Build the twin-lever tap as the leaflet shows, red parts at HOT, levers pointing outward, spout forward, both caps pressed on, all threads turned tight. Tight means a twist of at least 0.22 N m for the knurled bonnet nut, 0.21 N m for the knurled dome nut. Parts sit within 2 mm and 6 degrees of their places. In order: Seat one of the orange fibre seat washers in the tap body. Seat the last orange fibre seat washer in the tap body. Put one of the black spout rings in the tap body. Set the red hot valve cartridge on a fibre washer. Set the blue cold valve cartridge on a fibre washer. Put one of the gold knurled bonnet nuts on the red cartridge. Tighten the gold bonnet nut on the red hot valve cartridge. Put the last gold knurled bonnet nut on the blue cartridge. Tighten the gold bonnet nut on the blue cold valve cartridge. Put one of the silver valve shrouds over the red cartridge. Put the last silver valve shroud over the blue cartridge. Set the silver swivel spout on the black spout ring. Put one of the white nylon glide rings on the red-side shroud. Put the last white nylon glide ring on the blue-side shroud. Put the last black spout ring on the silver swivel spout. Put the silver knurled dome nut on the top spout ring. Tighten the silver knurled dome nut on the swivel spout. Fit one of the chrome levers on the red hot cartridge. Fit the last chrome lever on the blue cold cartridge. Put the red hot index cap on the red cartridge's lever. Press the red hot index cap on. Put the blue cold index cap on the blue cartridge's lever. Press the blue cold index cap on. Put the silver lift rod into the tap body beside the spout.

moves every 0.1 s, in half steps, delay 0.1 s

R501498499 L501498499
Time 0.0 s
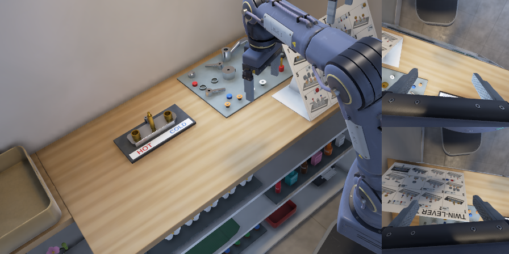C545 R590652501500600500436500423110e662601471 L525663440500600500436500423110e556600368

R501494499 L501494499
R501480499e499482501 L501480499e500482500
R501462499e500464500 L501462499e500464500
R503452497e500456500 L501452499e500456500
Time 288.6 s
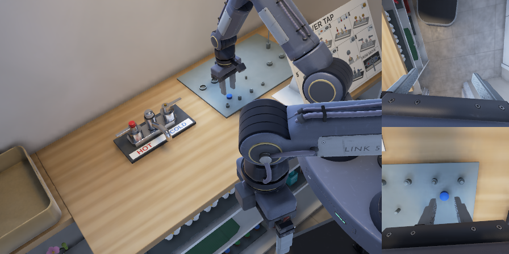C545 R503732520500600500423500436036e525608483 L512650332500600500536500407110e590587324

hold
R501512499
R503528500
R503534500
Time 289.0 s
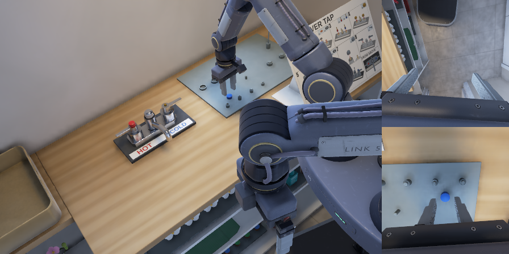C545 R504734520500600500423500436036e524610485 L512649332500600500536500407110e590587324

R503528500
R503514497
R501504499
hold
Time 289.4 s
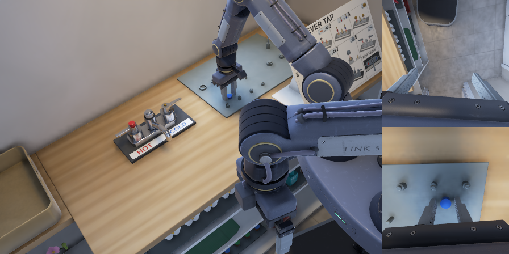C545 R504740520500600500423500436036e522612486 L512649332500600500536500407110e590587324

R503498500500500500476
hold
hold
hold
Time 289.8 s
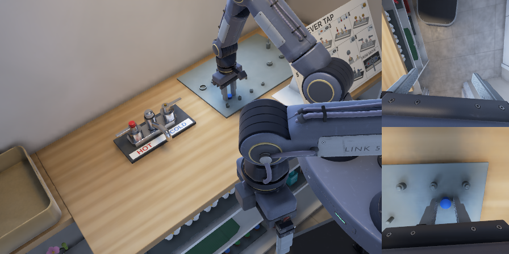C545 R504740520500600500423500436022e522612487 L512649332500600500536500407110e590587324

R501498499
hold
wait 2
R501482499
R499466499
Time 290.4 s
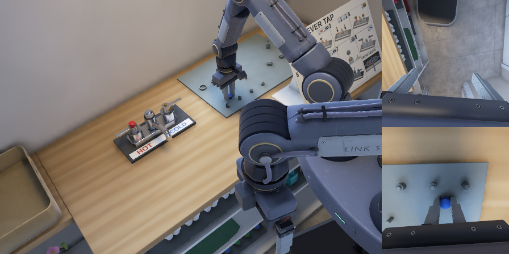C545 R503737520500600500423500436021e523611486 L512649332500600500536500407110e590587324

R486452492
R471448484
R448446476500502500500
R431448468
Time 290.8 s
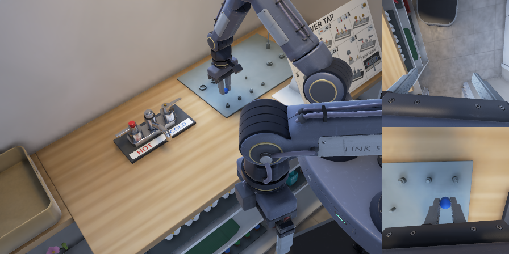C545 R495726516500600500423500437021e524606480 L512650332500600500536500407110e590587324

R424454464500502500500e482490458
R420456463500504500500
R420462463
R417464463500502500500
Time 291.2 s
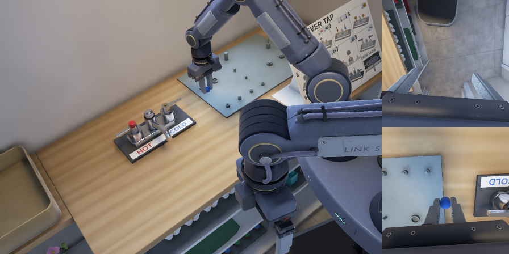C545 R479719509500600500422500438021e520605471 L512650332500600500536500407110e590587324

R417468463
R414470460499502501500
R414476460499504501500
R418482461
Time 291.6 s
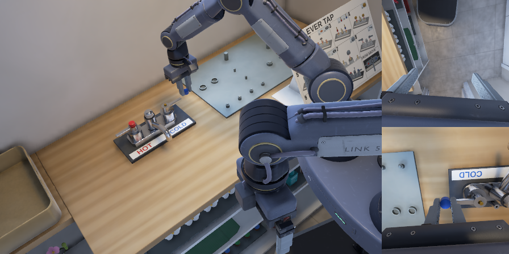C545 R458712500500600499420500440021e513608466 L512649332500600500536500407110e590587324

R427492464501502501500
R440502471
R460514481
R479520491
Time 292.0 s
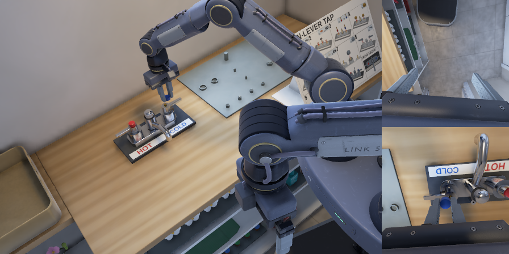C545 R447713495500600500420500440021e506614463 L512650332500600500536500407110e590587324

hold
R501502499
hold
hold
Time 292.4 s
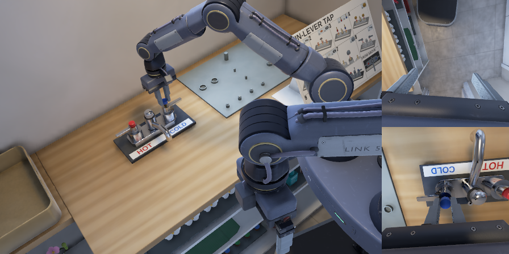C545 R446715494500600500420500440021e505615463 L512649332500600500536500407110e590587324

R503504500
R503512500
R503514500
R501512499
